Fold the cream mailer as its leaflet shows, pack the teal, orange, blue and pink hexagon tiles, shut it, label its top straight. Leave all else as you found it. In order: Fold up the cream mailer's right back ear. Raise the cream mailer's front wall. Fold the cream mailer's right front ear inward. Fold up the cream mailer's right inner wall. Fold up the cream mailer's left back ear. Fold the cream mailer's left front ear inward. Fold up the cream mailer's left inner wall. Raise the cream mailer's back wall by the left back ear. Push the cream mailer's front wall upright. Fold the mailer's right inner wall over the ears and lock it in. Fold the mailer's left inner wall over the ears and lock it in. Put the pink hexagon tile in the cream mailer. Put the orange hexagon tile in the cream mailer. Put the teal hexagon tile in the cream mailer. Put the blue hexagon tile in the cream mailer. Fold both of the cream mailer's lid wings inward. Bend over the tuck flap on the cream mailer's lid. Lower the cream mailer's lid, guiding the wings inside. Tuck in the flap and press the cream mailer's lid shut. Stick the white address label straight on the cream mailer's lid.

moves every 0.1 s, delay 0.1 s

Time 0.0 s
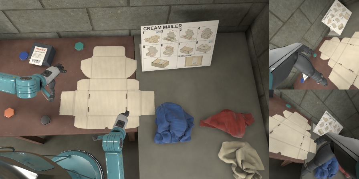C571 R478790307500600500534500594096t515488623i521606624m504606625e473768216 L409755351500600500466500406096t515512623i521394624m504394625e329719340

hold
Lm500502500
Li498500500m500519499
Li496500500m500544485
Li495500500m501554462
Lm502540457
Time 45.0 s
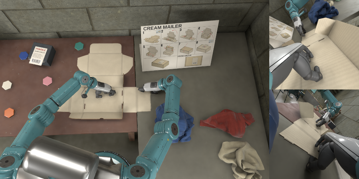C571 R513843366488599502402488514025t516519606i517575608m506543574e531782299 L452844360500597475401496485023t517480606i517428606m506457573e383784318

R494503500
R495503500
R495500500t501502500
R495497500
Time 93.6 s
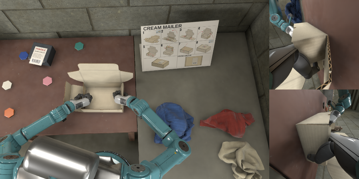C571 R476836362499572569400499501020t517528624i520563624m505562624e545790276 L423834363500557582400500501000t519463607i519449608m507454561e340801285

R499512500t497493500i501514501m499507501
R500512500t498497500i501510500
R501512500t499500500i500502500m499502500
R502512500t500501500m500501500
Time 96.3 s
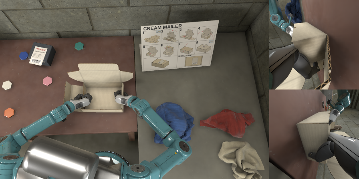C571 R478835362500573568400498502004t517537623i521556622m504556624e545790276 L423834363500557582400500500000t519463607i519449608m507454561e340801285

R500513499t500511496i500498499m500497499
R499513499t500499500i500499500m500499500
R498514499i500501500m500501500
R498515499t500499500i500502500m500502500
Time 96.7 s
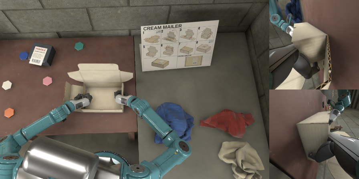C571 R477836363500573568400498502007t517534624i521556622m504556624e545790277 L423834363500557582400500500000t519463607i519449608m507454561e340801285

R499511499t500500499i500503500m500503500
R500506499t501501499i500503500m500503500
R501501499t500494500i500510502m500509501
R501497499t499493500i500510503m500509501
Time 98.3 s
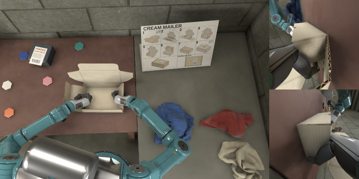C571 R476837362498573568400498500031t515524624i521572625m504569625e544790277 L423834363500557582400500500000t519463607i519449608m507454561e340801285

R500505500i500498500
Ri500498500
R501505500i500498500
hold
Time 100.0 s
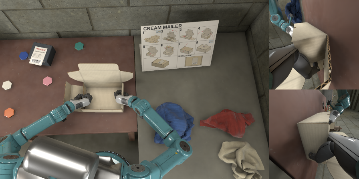C571 R478835363499572570400498501005t517537622i520557623m504557623e546789276 L423834363500557582400500500000t519463607i519449608m507454561e340801285

R500508500m500495499
R500510500t501519493i500492498
R500512500m500495499
R500513500i500491496
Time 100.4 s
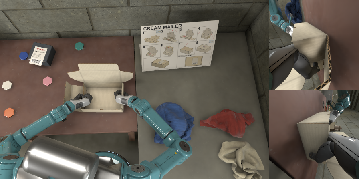C571 R478835363499572569400498501004t516537623i520556623m504556624e546789276 L423834363500557582400500500000t519463607i519449608m507454561e340801285

R500514500i500491496
hold
hold
hold
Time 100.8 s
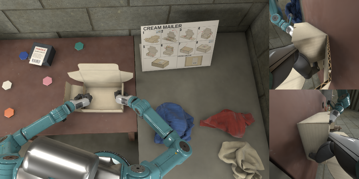C571 R478835363499572569400498501004t515537623i521555623m504556624e546789276 L423834363500557582400500500000t519463607i519449608m507454561e340801285

hold
hold
hold
Rt502519493i500492497
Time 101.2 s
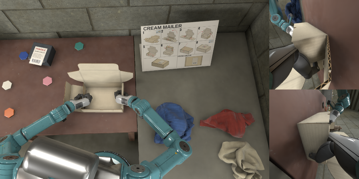C571 R478835363499572569400498501004t515537623i521555623m504556624e546789276 L423834363500557582400500500000t519463607i519449608m507454561e340801285

R500514500t501509497i500496499m500498499
R499514500t500499500i499500500m500501500
R498513500i500501500
R498511500t500499500i500502500m500502500
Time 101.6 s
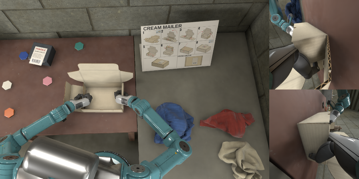C571 R477836363499572569400497501006t515535623i521555623m504556624e546789276 L423834363500557582400500500000t519463607i519449608m507454561e340801285

R499509500i500503500m500503500
R499507500t501500499i500504500m500504500
R500509500t501496500i500508501m500508501
R500512500t501495500m500508501
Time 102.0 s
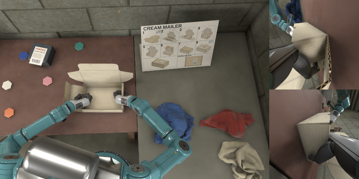C571 R477836362498573569400497500014t515530623i521559623m504560624e545789277 L423834363500557582400500500000t519463607i519449608m507454561e340801285

R501514500t501495501i500506502
R502515499
R503515499t500499501i500502501
Lt501483490i504517486
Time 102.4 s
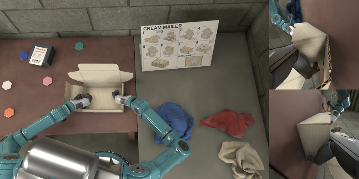C571 R476837362498573568400497500027t515525624i521567625m504567625e545790277 L423834363500557582400500500000t519463607i519449608m507454561e340801285

hold
hold
R502511500i500502500m500502501 Lt500487493i503513490
R501509500 L499503502t500495498i501505497
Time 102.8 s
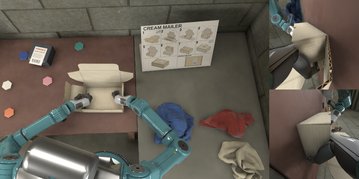C571 R476837362499573568400498501027t515525625i521567626m504567625e544790277 L423834362500558582400500500000t519463607i519449608m507454561e340801285

R501507500 L500491499498500500500t500501500i500499500
R501506500 L501475497495501500500t500502500
R500505499 L501461498490501500500i500498500
Rt500499500 L500457499485501499500t500502499i499498500m500500499
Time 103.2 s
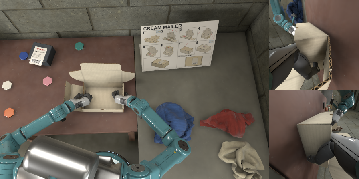C571 R476837363498573569400498500029t515525625i521569626m504569626e545790277 L424828361500562578400500501000t518464607i519448609m507455562e338797290

L496461500484504496500t500505500i499492500m500501502
Rt500500499 L492466501486507493500t499509499i498488499m500502506
L489469502487508492500t499506500i499490499m500502507
L489472503488507492500t499502500m500501507
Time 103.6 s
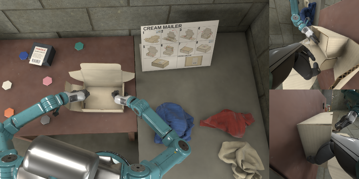C571 R476837363498572569400498499030t515524624i521569626m504569626e545790277 L422812361510577563400507507009t518471606i518438608m507456566e331784299

Rt499501500 L494482503492504494500m500500506
hold
L500500500m500499503
hold
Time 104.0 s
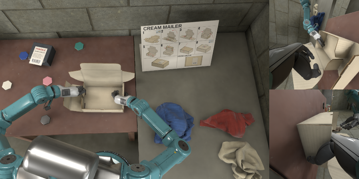C571 R476837363498572569400498499030t515524624i521569626m504569626e545790277 L420806361518582555402514511011t517471606i518435608m507457573e329780301

hold
Rt500501500 Lt501503504i499496506m499500504
Lt501513514i498484515m499495523
Lt502527517i500471516m497472544
Lt499531512i503470509m496449543
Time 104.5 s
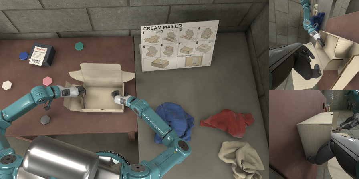C571 R476837363498572569400498499030t515525624i521569626m504569626e545790277 L419806361518582555402514511026t518480617i516423620m507455590e329780301

Lt499526503i505478501m498452525
Rt501501500 Lt497514499m502471507
Lt497507498i502496499m502482500
Lt498503499
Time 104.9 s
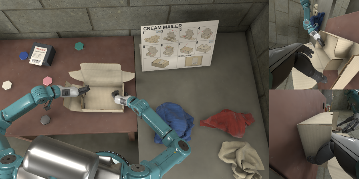C571 R476837363498572569400498499030t515525624i521569626m504569626e545790277 L419806361518582555402514511094t517509624i520395625m503404626e329780301

hold
hold
hold
R499505499 L479500502496501498500t500492501i500503501m500503500
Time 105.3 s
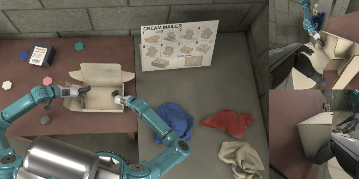C571 R476837363498572569400498499029t515525624i521569626m504569626e545790277 L419806361518582555402514511096t515512623i521394624m504394625e329780301

R497506499 L457499504492502497500t500487501i500508501m500509500
L446498505491502496500t500485501i500511501m500512500
L447499505490502496500t500488500i500512500m500512500
R500505499 L449500505490502496500t500494500i500511500m500512500
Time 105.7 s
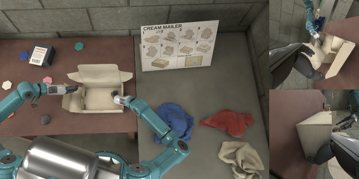C571 R475837363498572569400498499030t515524625i521569626m504569626e544790277 L399805362524587544403521511075t515496624i521407625m504406625e318772294

L452503505491502495500t500495500i500502500m500502500
L465520504491502495500t500485500i500507501m500504500
L481538503490502496500t500498500i501500500m500501500
Rt500503500 L496550502490502496500t500493500i500506500m500504500
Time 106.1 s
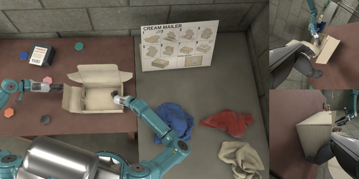C571 R475837363498572569400498499030t515524625i521569626m504569626e544791277 L384814363531590531405529511058t515486624i521414626m504412625e317773291

L505549501491501497500t500506500i500501499
Rt500503499 L517531500494501499500
L528509501498500499500
L529496501500501496500
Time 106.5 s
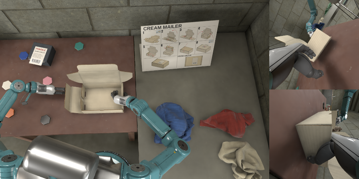C571 R475837363498572569400498499029t515525624i521569626m504569626e544791277 L391827363535591522406534509061t515491624i521415625m504415625e324781294

L526491501500502492500
L524492501500502490500t500501500
L525495501500503489500
L525499501500503489500
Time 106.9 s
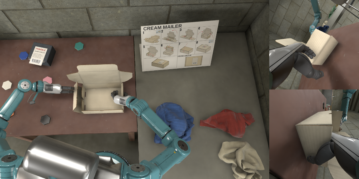C571 R475837362498572569400498499029t515525624i521569626m504569626e544790277 L402823363548585521412546513061t515492624i520416625m504415625e330786296

L525501501500502490500t500497500i501503500m500503500
L526502500500502492500t500496500m500501500e515510505
L526502500500502494500t501486499i500510500m500504499e515507506
Rt500502500 L525503500500501497500t501475497i500517499m500508499e513506505
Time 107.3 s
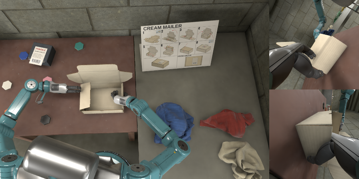C571 R475837362498572569400498499029t515525624i521569626m504569626e544790277 L413822364559578519420558515052t515486624i521421625m504417625e336790298

L524504499500500501500t500502500i500498501m500502500
L528504497500497512500i501492501
L530501495500495521500i501490501
L520498496501496515500i501495500
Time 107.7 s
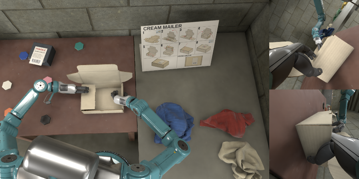C571 R475837362498572569400498499029t515525624i521569626m504569626e544791277 L424823362547586520412545512053t515486624i521418626m504419625e338788302

hold
L500501500500500501500
Lt500499500
Li500502499
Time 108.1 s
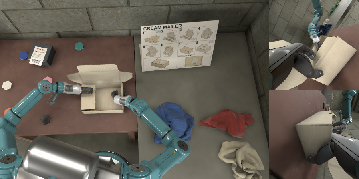C571 R475837362498572569400498499029t515525624i521569626m504569626e544791277 L425823362542588522409541511056t515489624i521415626m504419625e338787303

hold
Li500503500
hold
L500502499502498503500
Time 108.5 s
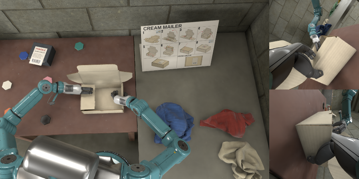C571 R475837362498572569400498499029t515525624i521569626m504569626e544791277 L425823362542588522409541512056t515489624i521416625m504419625e338787303

L500505496506494508500t500492500i500505500m500502500
L501507494509493512500
L501508496509494513500i500505500m500502500
L502509498509495513500t501495499i500505500m500503500
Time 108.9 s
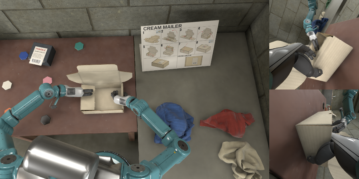C571 R475837362498572569400498499029t515525624i521569626m504569626e544790277 L425826360526590534404526507048t515483624i521420625m504421625e335784303

L502509499510495512500t501495499i500506500m500503500
L501509499510494512500m500503500
L501510500510494513500t500496500i500504500m500503500
L500509501510494511500t500496500i500504500m500503500
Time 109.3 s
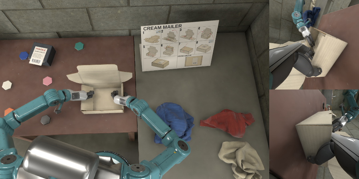C571 R475837362498572569400498499029t515525624i521569626m504569626e544790277 L425829360507587549400507501040t515480624i521425625m504425625e337786302

L499508500510495507500t500495500
L498508500510497504500t501494499i500505499m500503500
L499508499510499502500t501493499i500505499m500503500
L499508499510500501500t500493499i500506499m500504500
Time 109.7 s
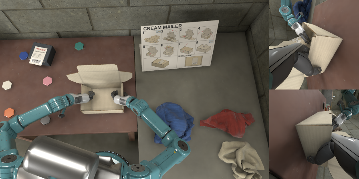C571 R475837362498572569400498499029t515525624i521569626m504569626e544791277 L424832360498579561400500497032t515476624i521429625m504428625e338791298

L498508499510500501500t500492499i500506499m500504499
L498508500508500500500t501491498i500506499
L498509501504501499500t501491498i500507499m500503499
L498510502t502490498i500507499m500503500
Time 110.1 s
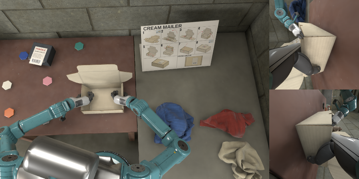C571 R475837362498572569400498499029t515525624i521569626m504569626e544790277 L423834360499572570400501498026t515472623i521431624m504433624e337794293

L499511501t502490498i500507499m500503500
L501511501t502492498i500506499
L501512501t501495499i500503499
L501513500t501497500i500501500m500499501
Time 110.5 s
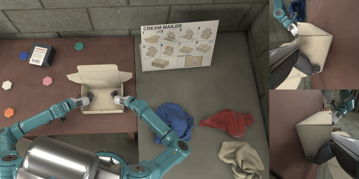C571 R475837362498572569400498499029t515525624i521569626m504569626e544790277 L424836361499572570400502498024t514473623i521434624m505435624e338794293

L500513500t501497500i500500501m500498501
L499513501t501497500i500499501m500498501
Lt502497499i500499500m500498500
Lt501498500m500499500
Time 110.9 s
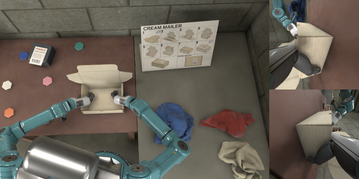C571 R475837362498572569400498499029t515525624i521569626m504569626e544790277 L424837360499574568400501498028t514476624i521432625m504433625e338794294

Lt500499500i500501500m500501500
Rt500501500 L497509502t501499500i500499500m500504500
L496505502
L495502502m500504500
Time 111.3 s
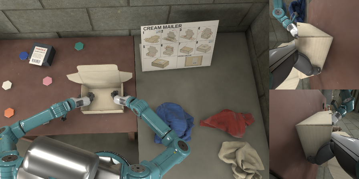C571 R475837362498572569400498499030t515525624i521569626m504569626e544791277 L424837360499574567400501498029t514477624i521431625m504435625e338794294

L495500502t501493499i500503500m500501500
L494500502t502482496i500512498m500505498
L494500502t503472490i499519494m500510495
L495500501t502472489i499520493m500511495
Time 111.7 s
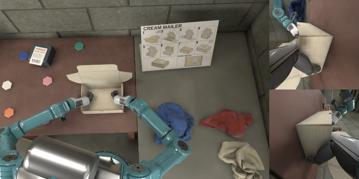C571 R475837362498572569400498499029t515525624i521569626m504569626e544791277 L423836360498573569400500497019t516470623i521435625m504437624e337794294

L495500501t502473489i499519493m500511496
Lt501474490i500515495
L497501501t501474489i500514495m500508497
L497501501t501473489i500514495m500509497
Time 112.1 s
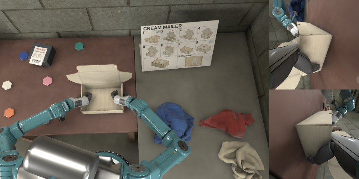C571 R475837362498572569400498499029t515525624i521569626m504569626e544791277 L422836360497573568400500496011t516467623i521441623m504442623e337794293

hold
hold
hold
hold
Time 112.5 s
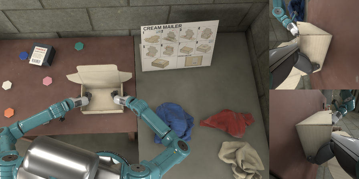C571 R475837362498572569400498499029t515525624i521569626m504569626e544791277 L422836360497573568400500496009t516466623i521442623m504443624e337794293

L499501501503503498500t500480492i500510496m501506497
L501502500504503497500t500493498i500503499m500502499
L502504500t500501500i500499500m500499500
L503507500i500498500m500498500
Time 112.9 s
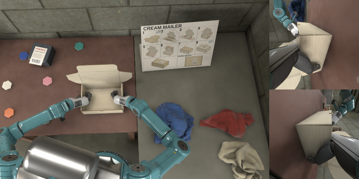C571 R475837362498572569400498499029t515525624i521569626m504569626e544791277 L422836360499572569400501497011t517469624i521442623m504443624e337794293

L502510501t499499499i500498500m500497500
L501513501t500499499i500498500m500497500
L500514501t500501499i500494500m500493500
L499515501t500502500i500490501m500492501
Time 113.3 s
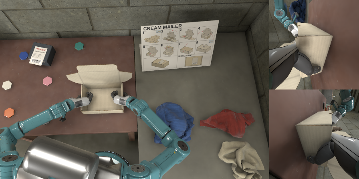C571 R475837362498572569400498499029t515525624i521569626m504569626e544791277 L424836360501572569400503498023t515476624i521437624m504438624e337794293

Lt500501500i500489501m500493501
Lt500498500i500495501m500498501
Lt501491499i500504500m500502500
Lt502483497i500512499m501506499
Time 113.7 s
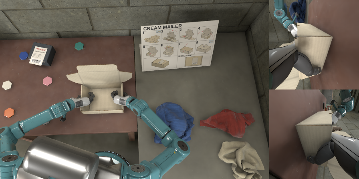C571 R475837362498572569400498499029t515525624i521569626m504569626e544791277 L424837360501573568400503499031t515477624i521429625m504433625e338794294

Lt503474493i499517497m501508498
Lt503470490i499517495m500508497
Rt499500500 L497509501t503469489i499513495
L497505501t504467488i500511496m500505499
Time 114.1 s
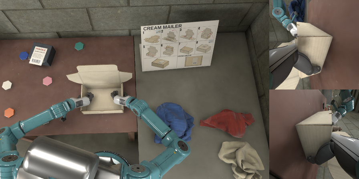C571 R475837362498572569400498499029t515525624i521569626m504569626e544791277 L423837360498573568400501497016t515473624i520443622m504441622e338794294

L497503501m500504500
L497502501
L497502500t502471488
Rt500501500 L497501500i499508496m500502499
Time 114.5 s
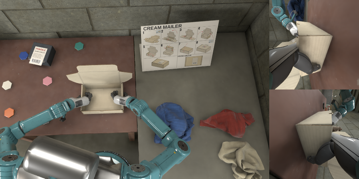C571 R475837362498572569400498499030t514524625i521569626m504569626e544791277 L422836360497573568400500496008t517467624i521445622m504444622e337794293

Lt501470487i499513495m501507498
L497502500
Rt501501499 L496502500
L496502501m500506497
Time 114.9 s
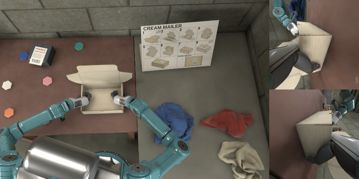C571 R475837362498572570400498499029t515525625i521569626m504569626e544791277 L422836360498573568400501496005t517466623i521446622m505446623e337794293

L496502501
Lt500472488i499513494
hold
R501506501
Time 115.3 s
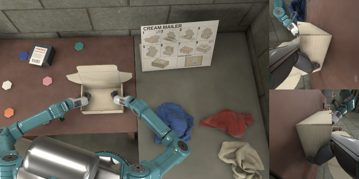C571 R475837362498572570400498500029t515525624i521569626m504569626e544791277 L421836360498573568400501496004t517465623i520446623m505445623e336794293

hold
Rt500500501
Lt500474488i501512494
L498503501t500476490i501511495
L498504501t499477491
L498506501t499478491i499509496m500505497
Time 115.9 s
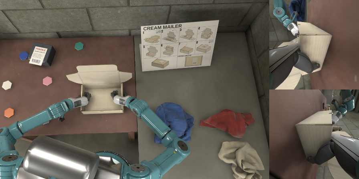C571 R474837362498572569400498500029t515525625i521569626m504569626e544791277 L421836360498573569400501496004t517465624i521446623m505445623e336794293

L498508501503504499500
L498509501t499478491
L498511501
L498512501t501477490i499506497m500502499
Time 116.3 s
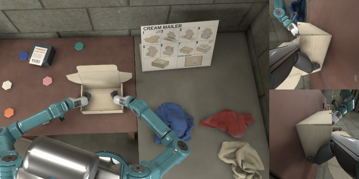C571 R474837362498572570400498500029t515525625i521569626m504569626e544791277 L421836360499573568400501497004t516466624i521447622m505446622e336793293

L498513501
Lt502477491
hold
Rt500500499
hold
Lt501478491i500505498
L498510501t501480493i501504499m500501500
